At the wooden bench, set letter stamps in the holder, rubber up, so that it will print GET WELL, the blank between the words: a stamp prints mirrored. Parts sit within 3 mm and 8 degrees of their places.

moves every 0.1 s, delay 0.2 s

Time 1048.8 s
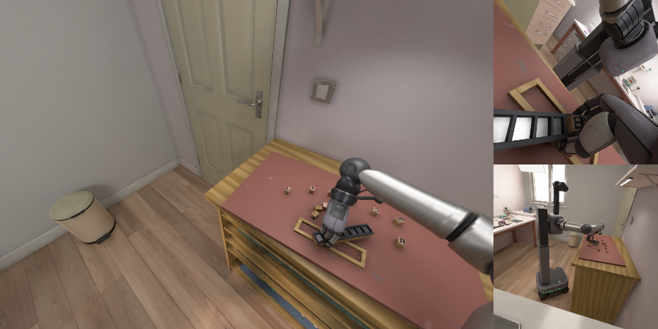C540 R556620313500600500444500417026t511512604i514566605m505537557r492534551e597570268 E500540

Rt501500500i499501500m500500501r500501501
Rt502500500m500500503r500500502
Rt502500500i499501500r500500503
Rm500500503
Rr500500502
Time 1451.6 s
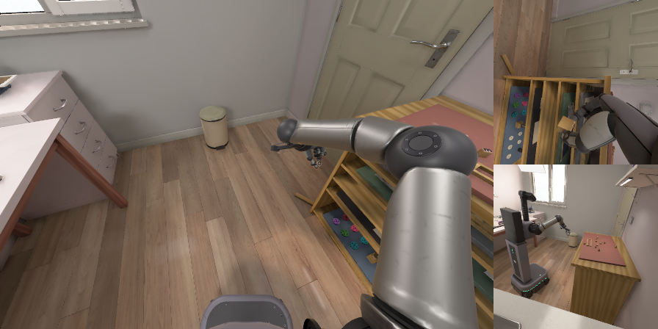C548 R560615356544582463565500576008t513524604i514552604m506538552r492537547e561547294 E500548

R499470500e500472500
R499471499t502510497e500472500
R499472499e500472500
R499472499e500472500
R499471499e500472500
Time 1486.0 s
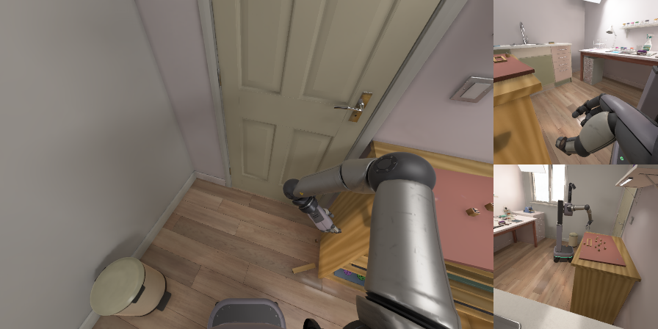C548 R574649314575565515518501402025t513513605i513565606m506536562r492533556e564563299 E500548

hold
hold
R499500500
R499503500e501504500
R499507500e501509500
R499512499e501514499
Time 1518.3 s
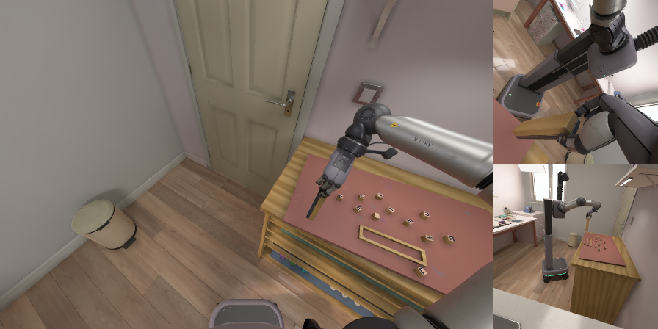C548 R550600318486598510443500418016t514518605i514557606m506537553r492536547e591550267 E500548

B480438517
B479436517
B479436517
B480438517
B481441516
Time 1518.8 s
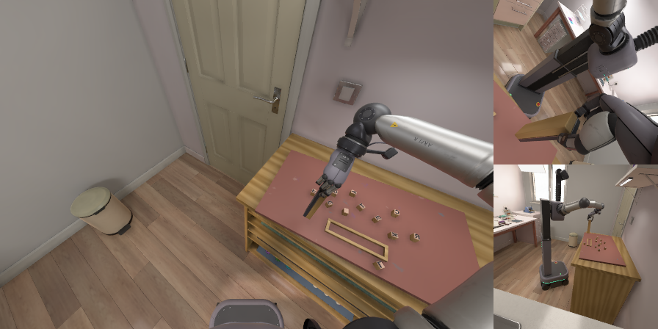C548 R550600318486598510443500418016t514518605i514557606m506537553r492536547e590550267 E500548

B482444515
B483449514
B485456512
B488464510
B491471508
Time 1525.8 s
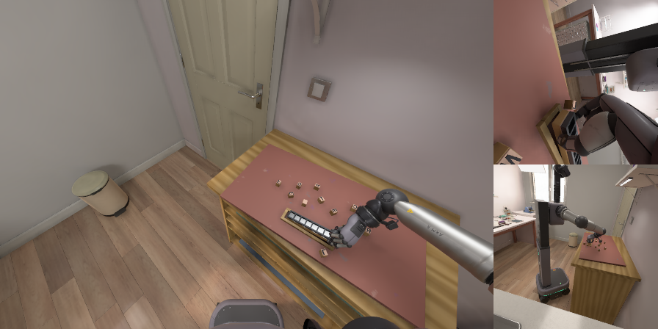C548 R566645302461588528442500419017t514517604i512556605m506537553r492536547e605578243 E500548

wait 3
R499500501
Rt503517496
hold
hold
R498500502501501501500
R497501503502501502500
R497503502
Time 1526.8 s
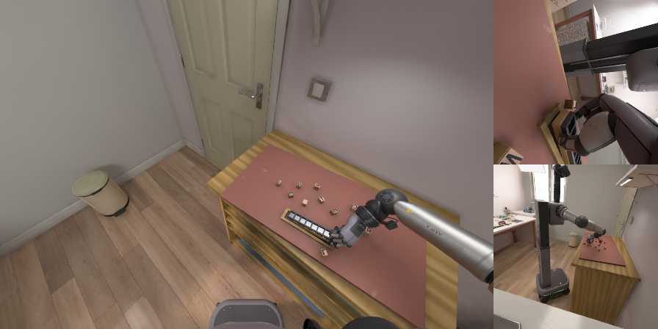C548 R566645302461588528442500419017t514517604i512556605m506537553r492536547e605578243 E500548

R497505502501500501500
R498506501
R499506501t504517496i502486496
R500506500
R500506500
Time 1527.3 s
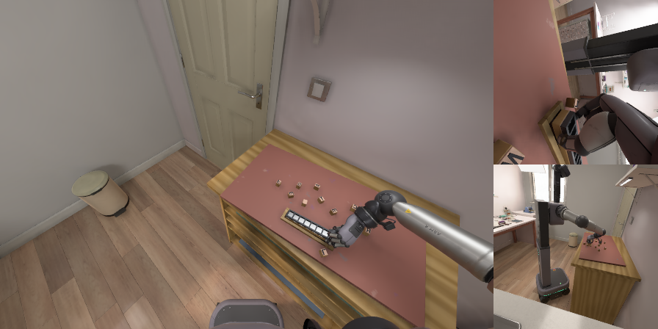C548 R565647302460586530441500419017t514517604i512556605m506537553r492536547e605577244 E500548

R500506500
hold
hold
R500504500
hold
hold
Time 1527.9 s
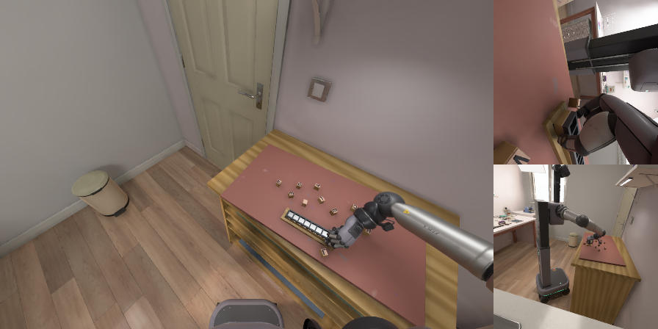C548 R565648303460586530441501419017t513518604i512557605m506537553r492536547e606577245 E500548

R499502500
R499500500t506516497
R498500501
hold
R498502501
R498504501
R499506500
R499507500
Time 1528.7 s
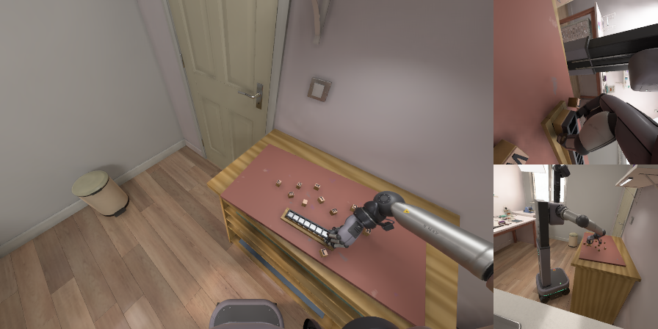C548 R565648303460586530441501419017t515518604i512557605m506537553r492536547e605577245 E500548

hold
hold
hold
R499502501
R499499501
R499498501
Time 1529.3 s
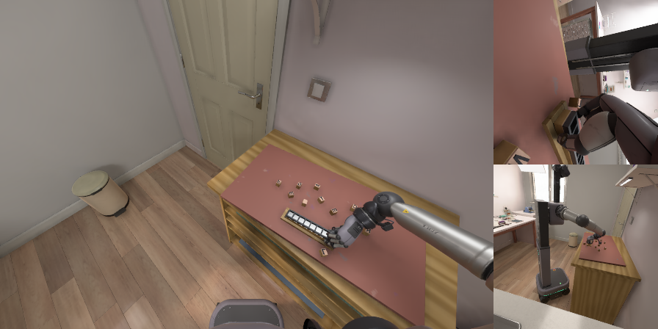C548 R565648303460586530441501419017t514518604i512557605m506537553r492536547e605576246 E500548

R499498501
R498499501
hold
R498501502
R498502501
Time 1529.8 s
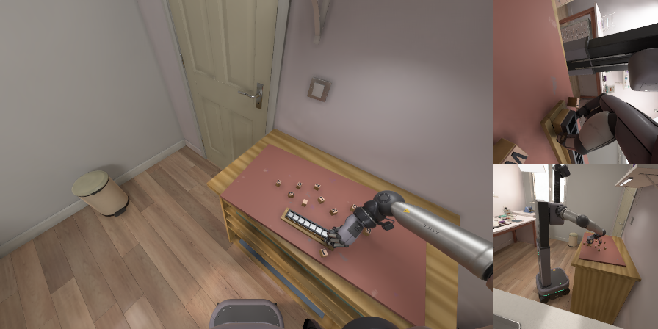C548 R565647303460587530441501419017t516518605i512557605m506537553r492536547e605577245 E500548

R498503501
R499504501
R499505501
hold
hold
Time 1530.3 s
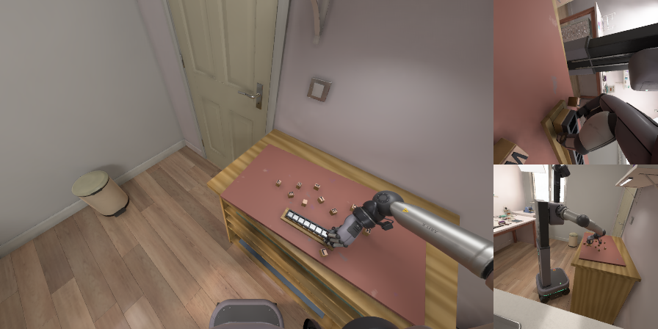C548 R565648303460586530441501419017t516518604i512557605m506537553r492536547e605576246 E500548

hold
R499500501
R499496501
hold
R498497502t503515497
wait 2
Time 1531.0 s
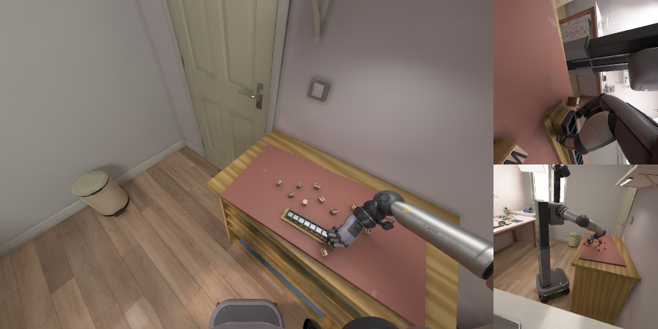C548 R565647303460587530441501419017t516518605i512557605m506537553r492536547e605576245 E500548

Rt501515496i502484495
hold
hold
R499501500
R499503500
R499504500
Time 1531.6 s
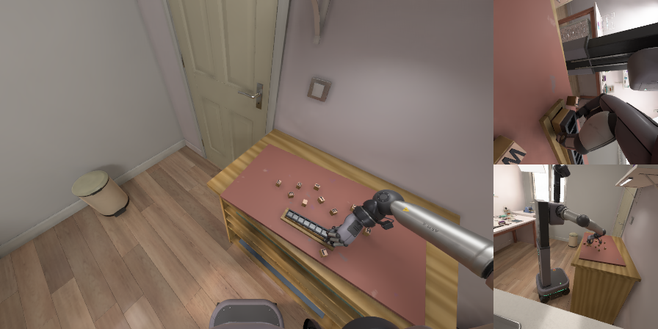C548 R564647303460587530441500419017t516518605i512557605m506537553r492536547e605576246 E500548

R499504501
R499504501
hold
R499502500
hold
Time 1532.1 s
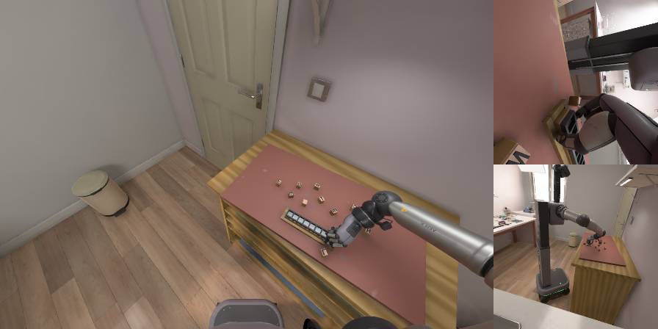C548 R564648303460587530441500419017t516518604i512557605m506537553r492536547e605576247 E500548

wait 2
R499500501t501511498i502488497
Rt500504499i500496499
R499501501t500499500i500501500
Rt500498500i500502500
Rt501496500i500503500
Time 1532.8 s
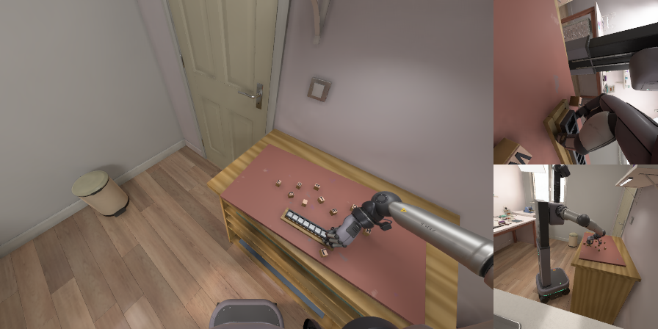C548 R564649303460587530441501419018t516518604i512558605m506537553r492536547e605575247 E500548

Rt501495500i500503500
Rt499492500i500506500m500499504r500499504
Rt498492500m500500505r500498505
Rt498497500m500500505r500498506
Rm500500505r500499504
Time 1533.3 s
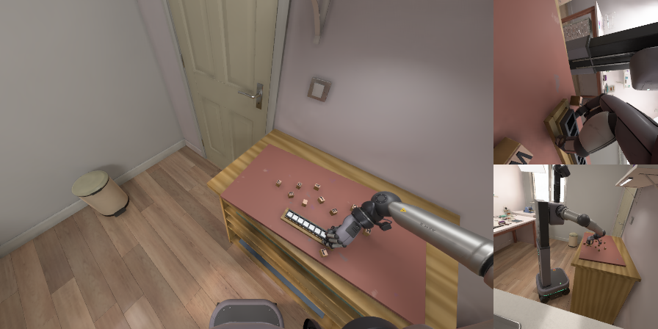C548 R564649303460587530441501419025t515512604i512564605m506537555r492535549e605575247 E500548

Rt499502500m500500504r500500503
Rm500500503r500500502
Rm500500502
R499498500
R499496500
R499492500
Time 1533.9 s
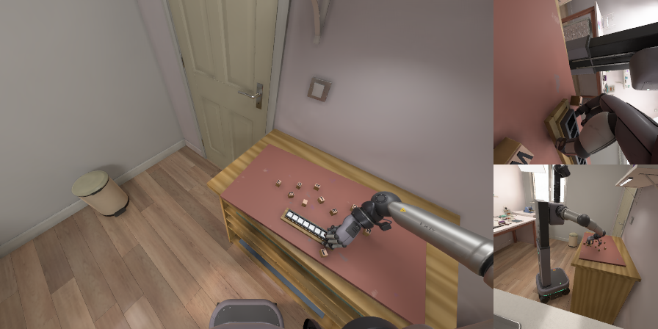C548 R564649303460587530441500419027t513512604i512566605m506537562r492534555e605575247 E500548

R499488499
R499480499
R500472500
R499466500
R499464500
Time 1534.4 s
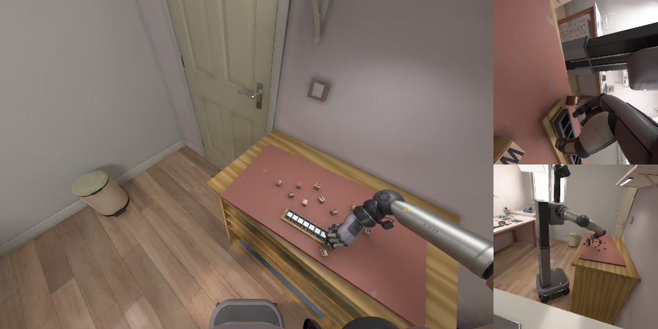C548 R564645303460587530441500419027t513512604i512566605m506537562r492534555e605577245 E500548

R499467500
R499474500
R499484500
hold
hold
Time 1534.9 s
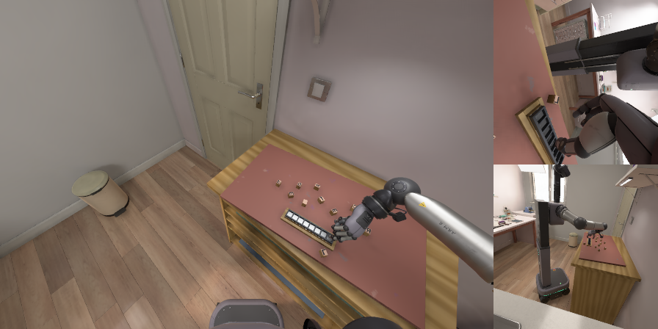C548 R564632303460587530441501419027t513512604i512566605m506537562r492534555e605581240 E500548

hold
hold
B500502499
B502506498
B504511496
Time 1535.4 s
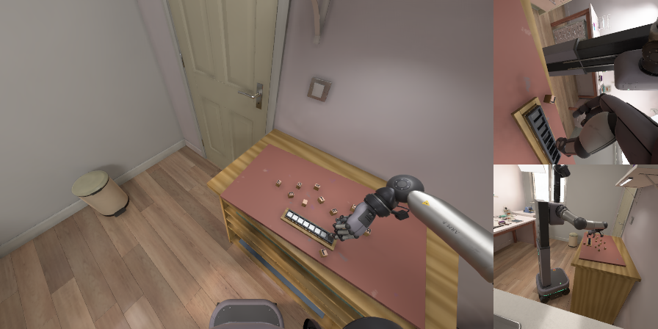C548 R564630303460587530441500419027t513512604i512566605m506537562r492534555e605581240 E500548

B506517494
B507524491
R498499500 B509529489
B511534487
B513539485
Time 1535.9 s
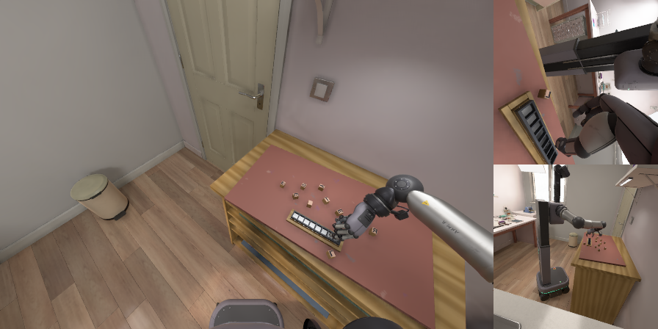C548 R564630303460587530441500419027t513512604i512566605m506537562r492534555e606581240 E500548

B514544483
B516549482
B517553480
B518556478
B519559477
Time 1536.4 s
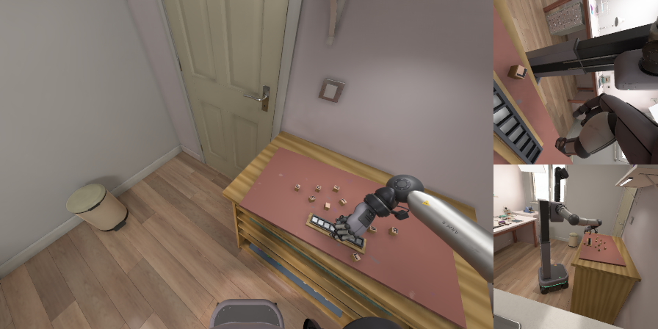C548 R564630303460587530441500419027t513512604i512566605m506537562r492534555e608581240 E500548

B521562477
B522564476
B522566475
B522567474
B522568474
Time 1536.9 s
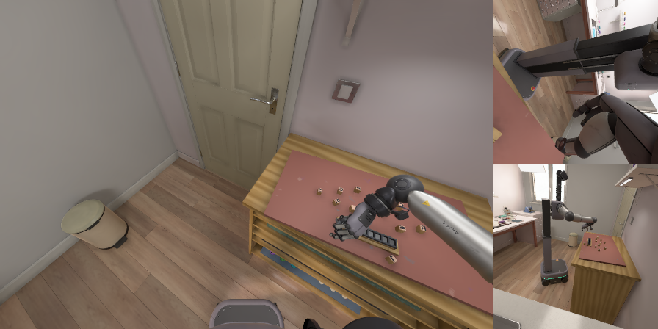C548 R564630303460587530441500419027t513512604i512566605m506537562r492534555e609581240 E500548

B523568474
B523568474
B522567474
B522566475
B521564476
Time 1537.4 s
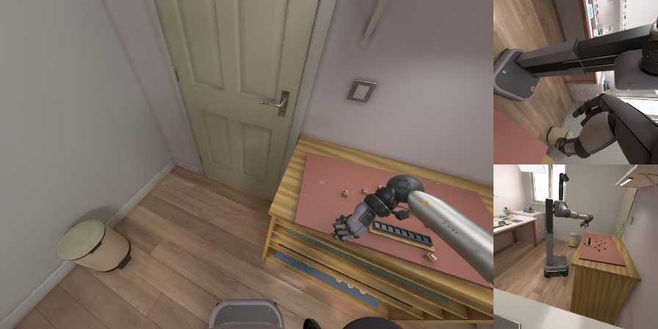C548 R564630303460587530441500419027t513512604i512566605m506537562r492534555e609581239 E500548

B520562476
B519559477
B519556479
B517552481
B515547482
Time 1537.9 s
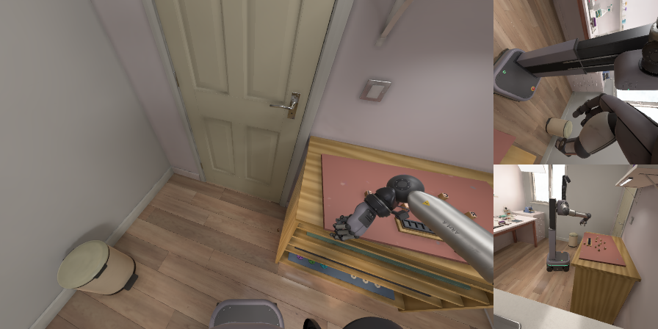C548 R564630303460587530441500419027t513512604i512566605m506537562r492534555e609581240 E500548

B514543483
B513538485
B511533487
B509528489
B507523492
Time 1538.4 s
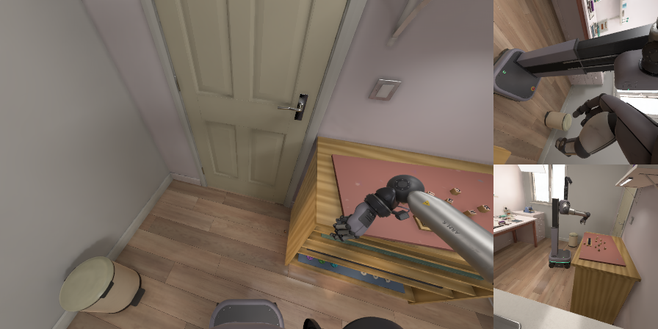C548 R565630303460587530441500419027t513512604i512566605m506537562r492534555e608581239 E500548

B505517494
B503511496
hold
B504502498
B511504494
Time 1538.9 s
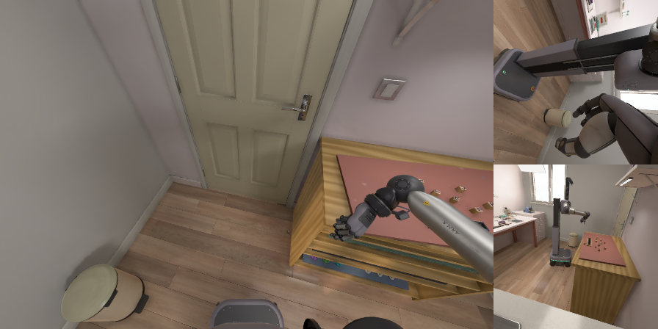C548 R565630303460587530441500419027t513512604i512566605m506537562r492534555e606581239 E500548

B521509489
B530514485
B539517482
B546520478
B552522475
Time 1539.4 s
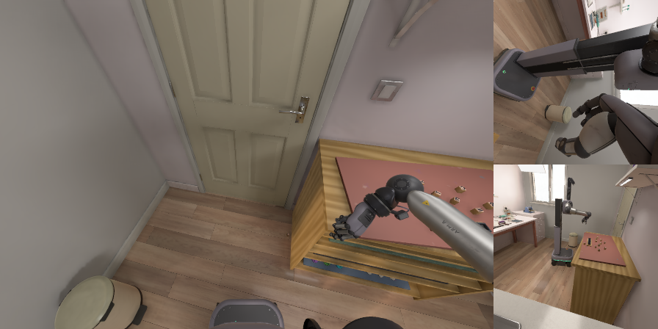C548 R564630304460587530441501419027t513512604i512566605m506537562r492534555e606581239 E500548

B556523472
B559524471
B561526470
B561526470
B560525470
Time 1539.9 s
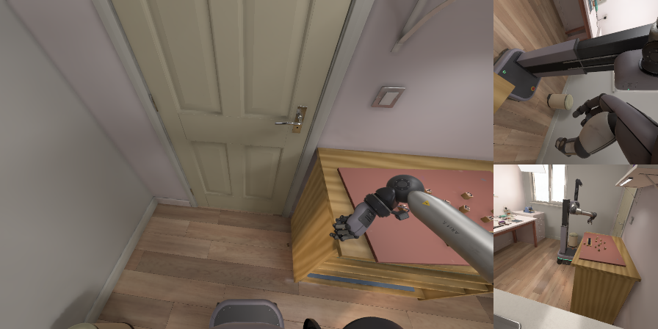C548 R564630303460587530441500419027t513512604i512566605m506537562r492534555e607581238 E500548

B557523472
B552522474
B546520477
B540517480
B532514484
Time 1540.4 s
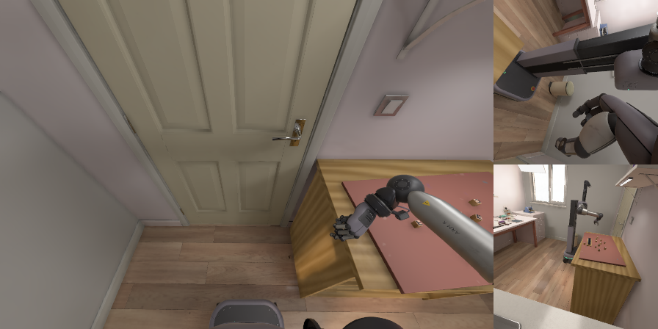C548 R564630303460587530441500419027t513512604i512566605m506537562r492534555e607581237 E500548

B523510489
B514506493
hold
hold
hold
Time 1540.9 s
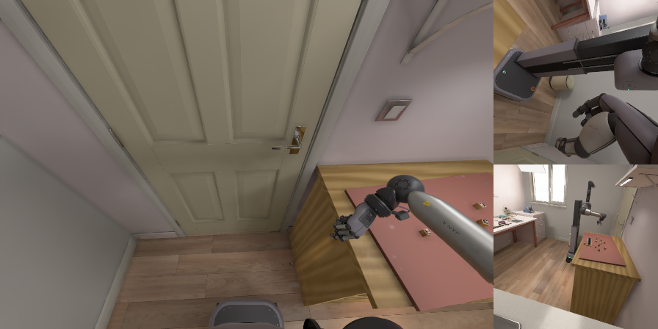C548 R565630303460587529441500419027t513512604i512566605m506537562r492534555e606581238 E500548

hold
hold
hold
hold
hold
